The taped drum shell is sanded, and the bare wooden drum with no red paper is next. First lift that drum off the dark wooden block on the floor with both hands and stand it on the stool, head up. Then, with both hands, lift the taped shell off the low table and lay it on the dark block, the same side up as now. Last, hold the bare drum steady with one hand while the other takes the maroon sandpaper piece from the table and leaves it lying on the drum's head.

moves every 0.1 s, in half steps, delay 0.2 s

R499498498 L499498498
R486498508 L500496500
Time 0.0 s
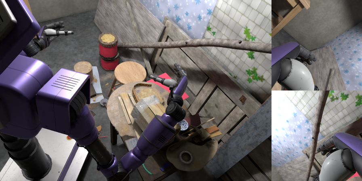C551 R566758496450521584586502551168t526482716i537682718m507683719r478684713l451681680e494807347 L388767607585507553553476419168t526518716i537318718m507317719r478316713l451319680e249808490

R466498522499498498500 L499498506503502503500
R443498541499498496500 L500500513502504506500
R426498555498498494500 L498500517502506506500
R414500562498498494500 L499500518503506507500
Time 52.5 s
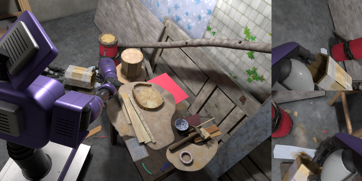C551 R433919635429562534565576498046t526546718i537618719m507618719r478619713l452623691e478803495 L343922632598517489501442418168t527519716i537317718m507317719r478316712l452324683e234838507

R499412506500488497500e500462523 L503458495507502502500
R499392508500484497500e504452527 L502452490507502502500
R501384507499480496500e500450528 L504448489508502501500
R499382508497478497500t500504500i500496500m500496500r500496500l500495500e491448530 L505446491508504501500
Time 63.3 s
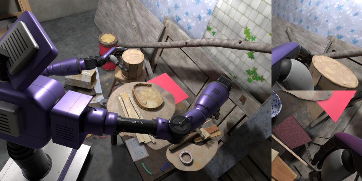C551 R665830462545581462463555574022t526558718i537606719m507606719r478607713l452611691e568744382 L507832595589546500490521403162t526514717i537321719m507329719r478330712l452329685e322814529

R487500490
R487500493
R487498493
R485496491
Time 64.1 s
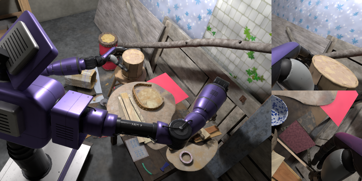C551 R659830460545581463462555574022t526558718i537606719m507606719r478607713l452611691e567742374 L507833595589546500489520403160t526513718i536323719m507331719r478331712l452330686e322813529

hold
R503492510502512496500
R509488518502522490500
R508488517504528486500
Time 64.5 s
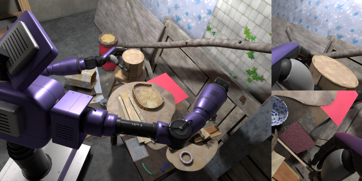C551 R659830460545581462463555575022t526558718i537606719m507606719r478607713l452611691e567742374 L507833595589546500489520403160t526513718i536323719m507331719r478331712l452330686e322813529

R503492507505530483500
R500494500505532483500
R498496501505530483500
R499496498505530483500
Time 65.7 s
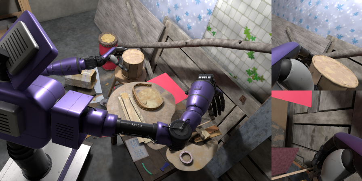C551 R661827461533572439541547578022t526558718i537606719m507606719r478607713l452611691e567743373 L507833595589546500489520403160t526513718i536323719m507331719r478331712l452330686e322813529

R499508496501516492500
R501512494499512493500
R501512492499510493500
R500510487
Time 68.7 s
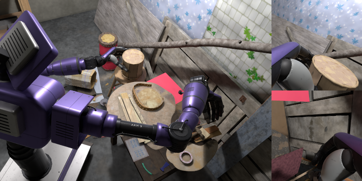C551 R655830455526569433559544568022t526558718i537606719m507606719r478607713l452611691e567743372 L507833595589546500490520403160t526513718i537323719m507331719r478331712l452330686e322813529

R485504533478484520500
R484508531479484519500
R484508531479484519500
R483508529479482519500
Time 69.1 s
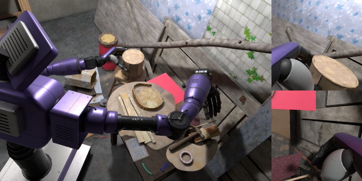C551 R653830464521561424540566564022t526558718i537606719m507606719r478607713l452611691e568748396 L507832595589546500490520403160t526513718i536323719m507331719r478331712l452330686e322813529

R478510530479482519500
R473512524481484518500
R463514515484486515500
R456516502487488513500
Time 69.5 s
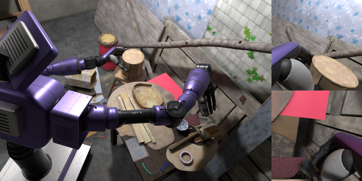C551 R650832469521553418521579557022t526558718i537606719m507606719r478607713l452611691e566751411 L507832595589546500490521403160t526513718i536323719m507331719r478331712l452330686e322813529

R458510493492494506500
R466502484
R472498479
R478496479
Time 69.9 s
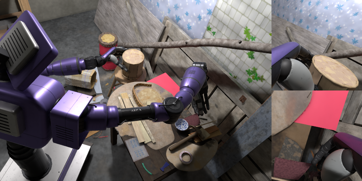C551 R642835470523547415508586550022t526558718i537606719m507606719r478607713l452611691e565753416 L507833595589546500490521403160t526513718i536323719m507331719r478331712l452330686e322813529

R486492489
R496484495
R499480498
R499480498
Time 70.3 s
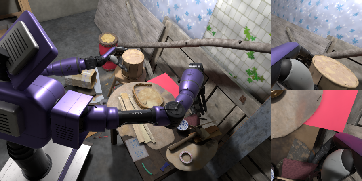C551 R637834467524547415509586550022t526558718i537606719m507606719r478607713l452611691e567752408 L507832595589546500490521403160t526513718i536323720m507331719r478331712l452330686e322813529

R497480497
R497478497e496498527
R498478494e497496525
R498478491
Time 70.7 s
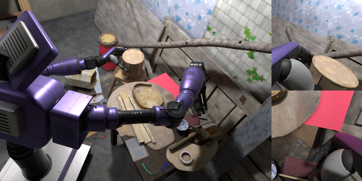C551 R637829467522547415509586550022t526558718i537606719m507606719r478607713l452611691e567750408 L507833595589546500490521403160t526513718i536323719m507331719r478331712l452330686e322814529

R497482490
R497482490 Lt499495501i501504501
R497488493
hold
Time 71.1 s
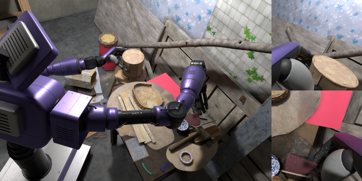C551 R636826465523547415509586550022t526558718i537606719m507606719r478607713l452611691e567749406 L507833595589546500490521403160t526513718i536323719m507331719r478331712l452330686e322814529

hold
hold
R500502500t500503500i500497500m500497500r500497500l500497500
R498504501t501504499i500499500m500499500r500494500l500494500
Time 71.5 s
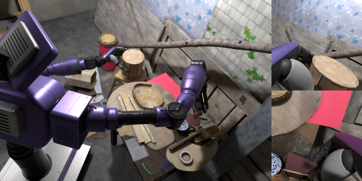C551 R636824465522547415509586550022t526558718i537606719m507606719r478607713l452611691e567749405 L507833595589546500490520403159t526513718i537323720m507331719r478331712l452330686e322814529

R497504500t500502500i500497500m500498500r500497500l500498500
Rt500504499r500495500l500496500
Rt500498500i500501500r500501500l500501500
Rt500503499i500499499m500499499r500496500l500496500
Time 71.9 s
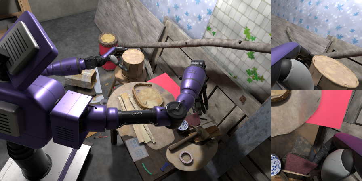C551 R636825465522547414509586550017t526561717i537604719m507604719r478603713l452607691e567749406 L507833595589546500490520403159t526513718i537323720m507331719r478331712l452330686e322814529

Rt500501501i500497500m500497500r500496500l500496500
Rm500495500r500495500l500494500
Rt500503501i500497501r500494500l500494500
Rt500505500i500495500m500495500r500494500l500494500
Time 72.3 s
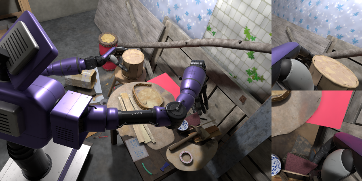C551 R636825465522547415509586550012t526563717i537602719m507602719r478599713l452602691e567749406 L507833595589546500490520403159t526513718i537323720m507331719r478331712l452330686e322814529

Rt500506500i500495500m500495500r500494500l500494500
Rt500505500i500494500m500495500r500494500l500494500
Rt500505500i500494500m500495500
Rt500505500i500494500m500495500
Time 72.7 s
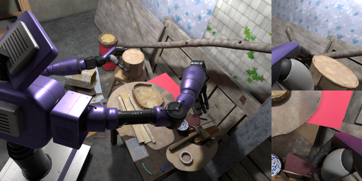C551 R636825465522547415509586550001t527568718i537596720m507595719r478591713l452595691e567749406 L507833595589546500490520403159t526513718i537323720m507331719r478331712l452330686e322814529

Rt500506499i500493499m500495500
Rt500504499i500496499m500499500
Rt500510497i499493497m500499499
Rt501516495i499490496m500498498 Lt501495501
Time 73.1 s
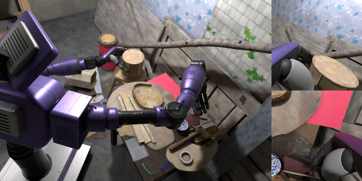C551 R636825465522547415509586550000t526570719i537593721m507590719r478588713l452592691e567749406 L507833595589546500490520403159t526513718i537323720m507331719r478331712l452330686e322814529

Rt501518494i499488496m500497498
hold
Rm500498500
hold
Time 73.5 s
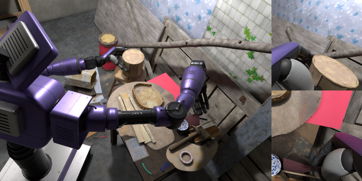C551 R636825465522547415509586550000t525572718i538593721m507588718r478588713l452592691e567749406 L507833595589546500490520403159t526513718i537323720m507331719r478331712l452330686e322814529

hold
R493480498
R487462497i498489496
R483452495
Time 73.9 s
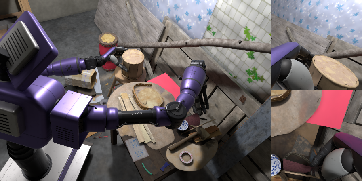C551 R636825465522547415509586550000t525573718i538593721m507588718r478588713l452592691e567749406 L507833595589546500490521403159t526513718i537323720m507331719r478331712l452330686e322814529

R483452495
R483452495
R482450497
R482450497
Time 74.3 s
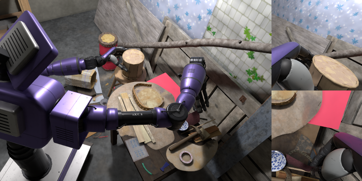C551 R632815465523548415509586551000t524573718i537593721m507588718r478588713l452592691e568746402 L508833595589546500490521403159t526513718i537324720m507331719r478331712l452330686e322814529

R483452495
R486452496
R487458497e497490531
R492476496
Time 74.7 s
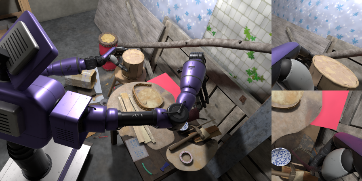C551 R629806464523548415509586551000t524573718i537593721m507588718r478588713l452592691e568744400 L507833595589546500490521403159t526513718i537324720m507331719r478331712l452330686e322814529

R497490497 Lt501494501i499504500m500501500r500501500l500501501
hold
hold
Lt501493502
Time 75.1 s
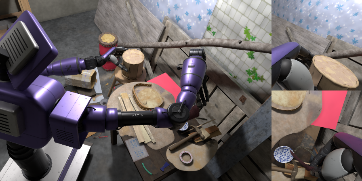C551 R627800464523548415509586551000t524573718i537593721m507588718r478588713l452592691e568742400 L507833595589546500490521403159t526512718i537324720m507331719r479331712l452330686e322814529

Lt501491502i501505501m500503500r500502500l500501501
Lt501489502i501506501
R497500497
Lt500489502i500506501
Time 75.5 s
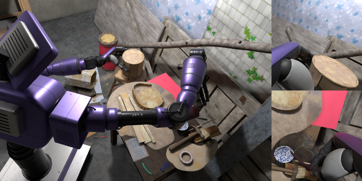C551 R627800464522547415509586550000t524573718i537593721m507588718r478588713l452592691e568742401 L508833595589546500489520403157t527512718i536325719m507332719r479333712l452332686e322813529

Lt500488502i500507502m500503500r500501500
Ll499500500
hold
hold
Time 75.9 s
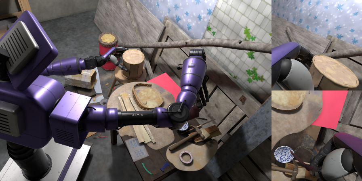C551 R627800464522547415509586550000t524573718i537593721m507588718r478588713l452592691e568742400 L507833595589546500489520403155t527510718i536326719m507333719r479334712l452334687e322813529

hold
hold
hold
hold
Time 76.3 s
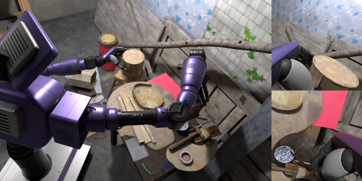C551 R627800464522547415509586550000t524573718i537593721m507588718r478588713l452592691e568742400 L507833595589546500489520403154t527510718i536326719m507333719r479334712l452336688e322813529

hold
hold
hold
hold
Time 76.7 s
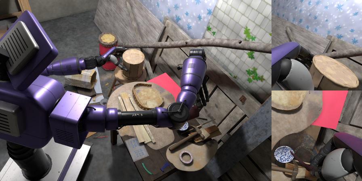C551 R627800464522547415509586550000t524573718i537593721m507588718r478588713l452592691e568742400 L507833595589546500489520403154t527510718i536326719m507333719r479334712l452336688e322813529

hold
hold
hold
hold
hold
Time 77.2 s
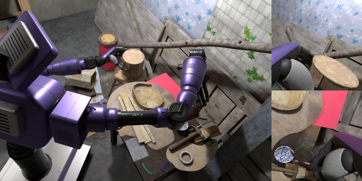C551 R627800464522547415509586550000t524573718i537593721m507588719r478588713l452592691e568742400 L507833595589546500489520403154t527510718i536326719m507333719r479334712l452336688e322813529

hold
Lt499489502i501507501l500497499
hold
hold
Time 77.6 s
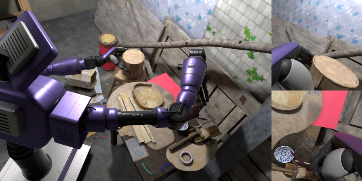C551 R627800464522547415509586550000t524573718i537593721m507588719r478588713l452592691e568742400 L507833595589546500489520403154t527510718i536326719m507333719r479334712l452336688e322813529

hold
hold
hold
hold
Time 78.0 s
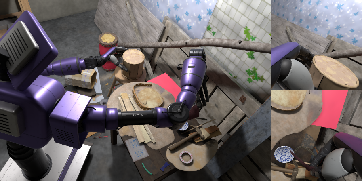C551 R627800464522547415509586550000t524573718i537593721m507588719r478588713l452592691e568742400 L507833595589546500489520403154t526510718i537326719m507333719r479334712l452333687e322813529

hold
hold
hold
hold
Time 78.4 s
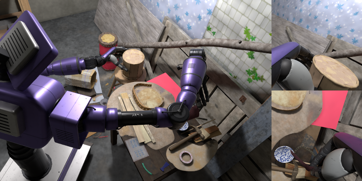C551 R627800464522547415509586550000t524573718i537593721m507588719r478588713l452592691e568742400 L507833595589546500489520403154t526510718i537326719m507333719r479334712l452333687e322813530

hold
hold
hold
hold
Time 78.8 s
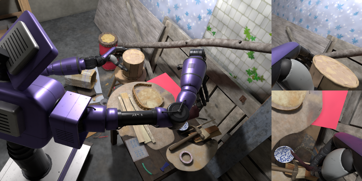C551 R627800464522547415509586550000t524573718i537593721m507588719r478588713l452592691e568742400 L507833595589546500489520403154t526510718i537326719m507333719r479334712l452333687e322813530

hold
hold
hold
hold
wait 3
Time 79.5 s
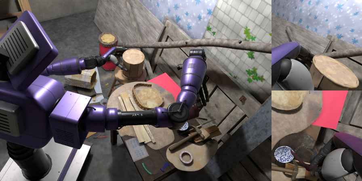C551 R627800464522547415509586550000t524573718i537593721m507588719r478588713l452592691e568742400 L507833595589546500489520403154t526510718i537326719m507333719r479334712l452333687e322813530

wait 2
R482492512503508500500
R461484529504518499500
R444478545507526497500e495494561
R433476554510532497500e494480559
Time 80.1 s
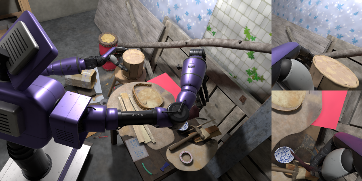C551 R624800466518548414511586550000t524573718i537593721m507588719r478588713l452592691e568742403 L508833595589546500489520403154t526510718i537326719m507333719r479334712l452333687e322813530

R430474557510536497500e492470560
R430474559510536497500e491468559
R431476561510536497500e490470557
R432478560510536500500e488474556
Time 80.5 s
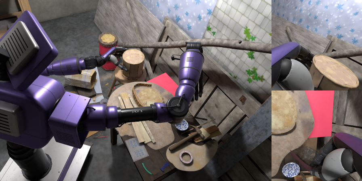C551 R611796476501553415524582551000t524573718i537593721m507588719r478588713l452592691e567738408 L507833595589546500489520403154t526510718i537326719m507333719r479334712l452333687e322813530

R432478560510536500500e488478558
R434480561509538498500e487486557
R433482564509538498500e486484555
R435486563509536498500 Lt501489502m500503501r499501500
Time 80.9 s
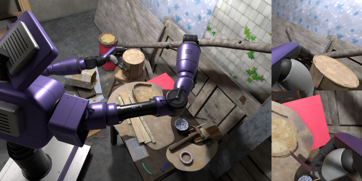C551 R594792490479558422539578548000t524573718i537593721m507588719r478588713l452592691e566732415 L507833595589546500489520403153t526509718i537326719m507334719r479334712l452333687e322813530

R436484564509536498500e486488555
R436486564507536499500e484482557
R438488566506536498500e482486558
R439488567506538498500e482494558
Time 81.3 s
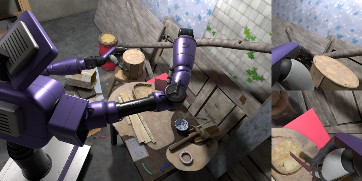C551 R577789507458564436555574538000t524573718i537593721m507588719r478588713l452591691e564727423 L507833595589546500489520403152t527509718i537327719m507334720r478335712l452333687e322813530

R439490567506538501500e482500563
R442492568506536501500e481502559
R441494571504536499500e479504563
R441494571504536499500e478502562
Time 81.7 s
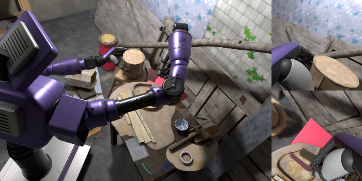C551 R564787522444566450564572524000t524573718i537593721m507588719r478588713l452591691e562725428 L507833595589546500489520403152t527509718i537327719m507334720r478335712l452333687e322813529

R443498572503536500500e476504566
R445498572504536502500e475504561
R444500574504538502500
R447500574503538500500
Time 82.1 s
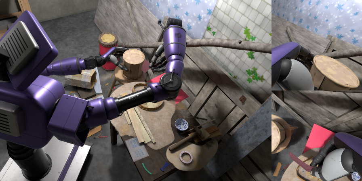C551 R549786541432568472570571505000t524573718i537593721m507588719r478588713l452591691e559725438 L507833595589546500489520403151t527508718i537327719m507335720r478335712l452333687e322813529

R447502574501536502500
R446504577501536502500
R449504577501536502500e464506570
R451504576501534502500e461502570 Lt499490501
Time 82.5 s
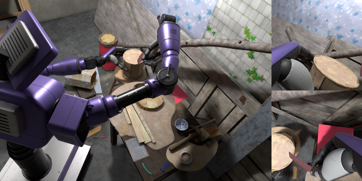C551 R537787560427568493568572485000t524573718i537593721m507588719r478588713l452591691e554725448 L507833595589546500489520403150t527508718i537328719m507335720r478335712l452333687e322813529

R460504565501530502500
R469500548503522500500
R485502523503512500500 Lt499490502i500507501m501503500r500501500l500501501
hold
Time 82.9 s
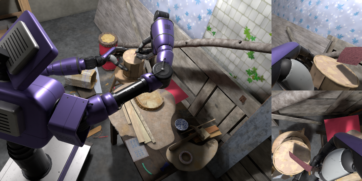C551 R527788577427567511562572468000t524573718i537593721m507588719r478588713l452591691e549725457 L507833595589546500489520403150t527507718i537328719m507335720r478335712l452333687e322813529

hold
hold
hold
R499498498
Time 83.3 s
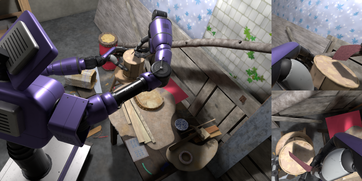C551 R526788579427567514561572467000t524573718i537593721m507588719r478588713l452591691e549725457 L507833595589546500489520403149t527507718i537328719m507335720r478336712l452335688e322813529

R495498504
R487504516503498500500
R477512526504498502500
R473518527504496502500
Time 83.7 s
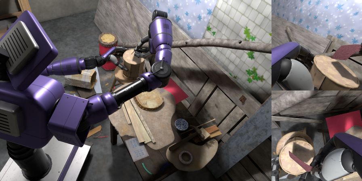C551 R526788579427567514560573467000t524573718i537593721m507588719r478588713l452591691e549725457 L507833595589546500489520403149t527507718i537328719m507335720r478336712l452335688e322813529

R478524518506496501500
R492532499508496501500
R505538481508496501500
R513538472508498501500e516526479
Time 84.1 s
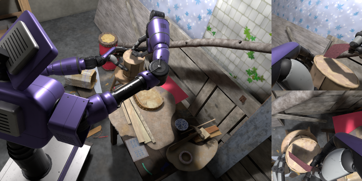C551 R521792585426566513560574471000t524573718i537593721m507588719r478588713l452591691e547728462 L507833595589546500489520403149t527507718i537328719m507335720r478336712l452335688e322813529

R513534472507498502500e513522482
R514530476506498501500
R515526480502498499500
R513522484500498497500
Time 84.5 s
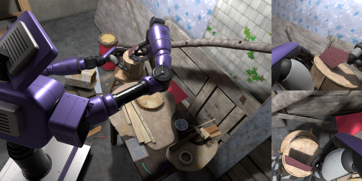C551 R523801581425565515561576477000t524573718i537593721m507588719r478588713l452591691e552732454 L507833595589546500489520403149t527507718i537328719m507335720r478336712l452335688e322813530

R511520488
R514520489499500496500
R512516490498500494500
R505506493
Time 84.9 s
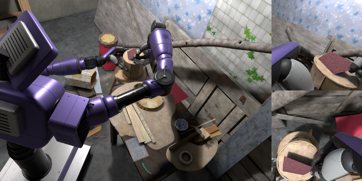C551 R526807578426565514562576480000t524573718i537593721m507588719r478588713l452591691e554734450 L507833595589546500489520403149t527507718i537328719m507335720r478336712l452335688e322813529

hold
hold
Rt504514495i499490496m500499499l500501500
Rt503506498i499496498m500504500r500505500l500505500
Rt503494500i500509501m500513502r500511500l498512500
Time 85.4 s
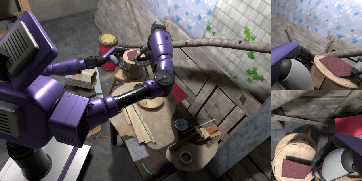C551 R527809577427567514564574479000t524573718i537593721m507588719r478588713l452592691e555735449 L507833595589546500489520403149t527507718i537328719m507335720r478336712l452335688e322813529

Rt502487501i500516502m500513501r501511499l500513500
Rt502485500i500514500m500511500r500512500l500510500
Rt500491500i500508500l501506500
Ri500502498
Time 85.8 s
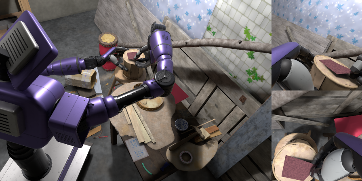C551 R527809577427567514564574479010t526565718i537602721m507601720r478599712l451604691e555735449 L507833595589546500489520403149t527507718i537328719m507336720r478336712l452335688e322813529

hold
R503500497
R512498496499500496500t500501500
R519496495498500491500
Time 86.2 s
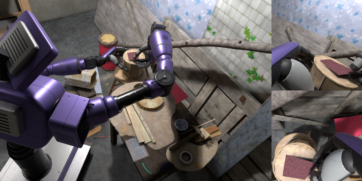C551 R528809577427567514564574479018t526559718i537604718m507604719r478605713l452608691e555735449 L507833595589546500489520403149t527507718i537328719m507336720r478336712l452335688e322813529

R519494495498500488500i500501501m500501501
R518494493498500488500
R519492492498500488500i500499500
R518484488498500488500i500499500
